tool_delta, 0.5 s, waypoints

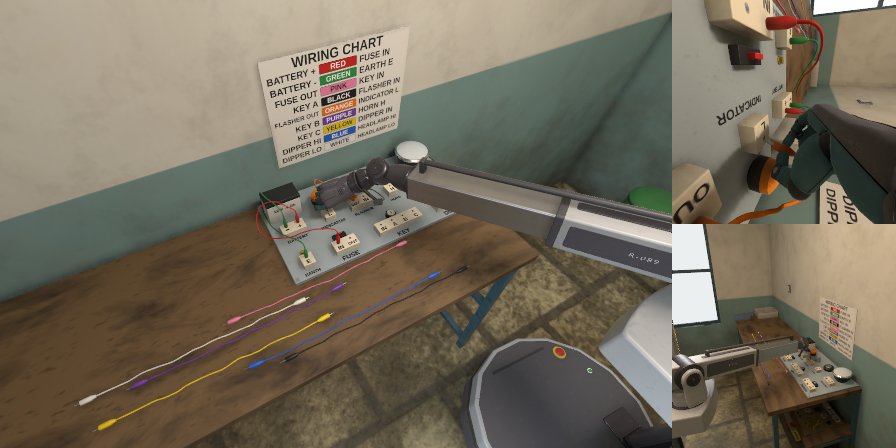R -71 780 762, -51 67 54, -74 -3 -67, 0, tips 18 36 104, 19 58 104, 7 32 70, -8 29 64, -17 31 56. Base. Camera 841, -2 76 65, 100 3 0

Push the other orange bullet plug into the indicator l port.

R501499498498500502500t501504498i501495498m500501502r499501501l500500503 B500500500
